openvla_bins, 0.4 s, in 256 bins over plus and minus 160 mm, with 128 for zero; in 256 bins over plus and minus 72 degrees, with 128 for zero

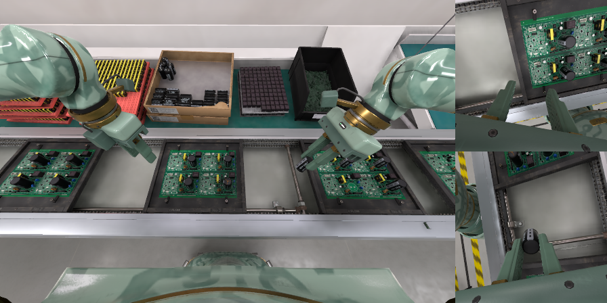R 204 22 376, -41 62 67, -2 -74 68, 24. L -210 7 373, 12 59 80, 91 25 -32, 46. Base. Head 0 57. Camera 497, 0 -54 -84

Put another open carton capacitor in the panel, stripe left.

221 147 128 142 146 105 0 107 132 129 134 125 139 107 128 128 128 128 128
